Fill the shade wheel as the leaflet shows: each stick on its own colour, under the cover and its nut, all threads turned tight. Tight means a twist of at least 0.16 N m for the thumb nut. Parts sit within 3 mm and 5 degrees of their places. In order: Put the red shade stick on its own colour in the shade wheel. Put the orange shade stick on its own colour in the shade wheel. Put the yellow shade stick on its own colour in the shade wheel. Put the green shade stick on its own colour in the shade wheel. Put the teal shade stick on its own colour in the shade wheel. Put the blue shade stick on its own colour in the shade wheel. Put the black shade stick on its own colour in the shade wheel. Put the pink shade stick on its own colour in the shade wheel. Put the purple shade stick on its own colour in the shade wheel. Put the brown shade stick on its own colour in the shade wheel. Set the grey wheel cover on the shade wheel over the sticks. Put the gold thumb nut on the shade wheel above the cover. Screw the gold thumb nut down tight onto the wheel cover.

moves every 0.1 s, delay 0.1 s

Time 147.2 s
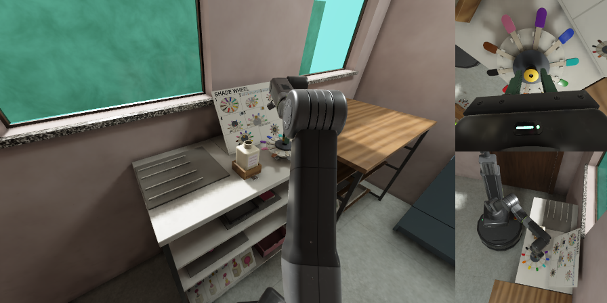C533 R566603429500600500491500600038e544536339 E542534

R500499499500449500500
R500499499500449500500
R500499499500448500500
R500499498501451500500
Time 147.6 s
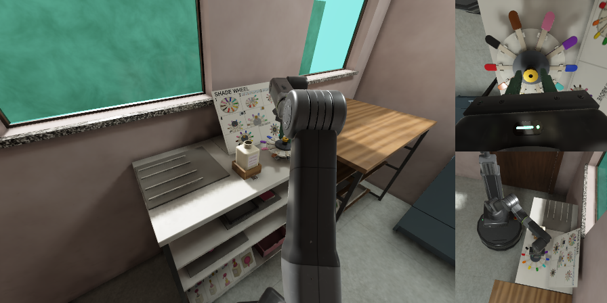C533 R566603429500600500418500557038e544536340 E542534

R500499498501470501500
R501499499500490500500
hold
R500499499500500500462
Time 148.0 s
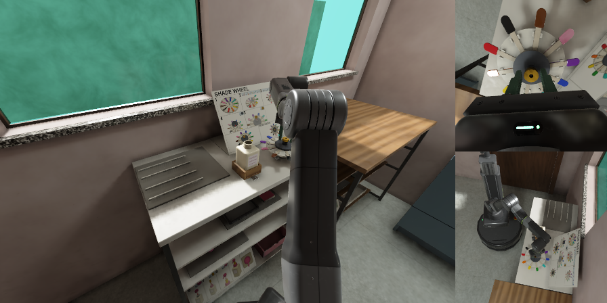C533 R566603429500600500409500541038e544536339 E542534

hold
hold
hold
hold
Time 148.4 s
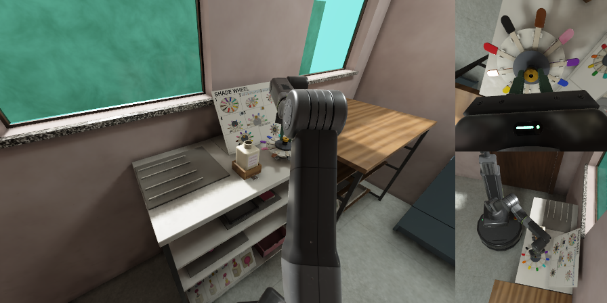C533 R566603429500600500409500541027e544536339 E542534

hold
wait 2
R500499499500522500500
R500499499500544500500
R500499499500551500500
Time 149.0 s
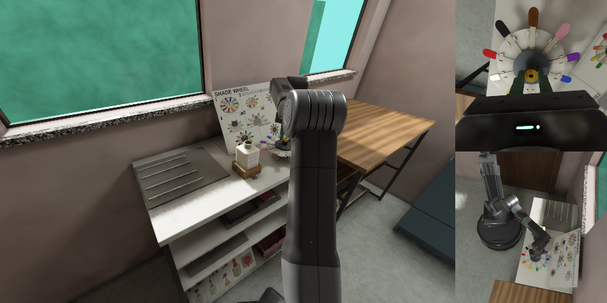C533 R566603429500600500427500568027e544536339 E542534

R500499499500551500500
R500499499500552500500
R500499499500552500500
R500499499500552500500
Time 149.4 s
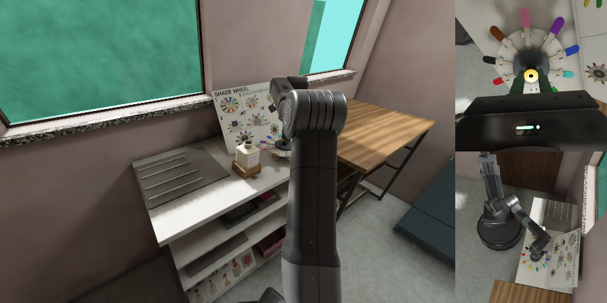C533 R566603429500600500496500600027e544536339 E542534

R500499499500552500500
R500499499500552500500
R500499499500552500500
R500499499500552500500
